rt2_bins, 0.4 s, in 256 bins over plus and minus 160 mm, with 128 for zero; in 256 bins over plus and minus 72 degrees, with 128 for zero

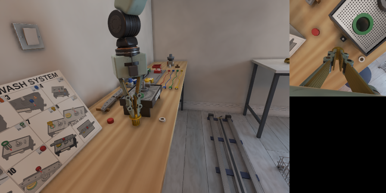R 654 -191 869, 0 0 -100, -79 -61 0, 9. Base. Camera 426 307 1162, 31 -87 -39, -95 -30 -7

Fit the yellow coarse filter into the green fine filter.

0 128 127 136 128 128 130 255 128 128 128
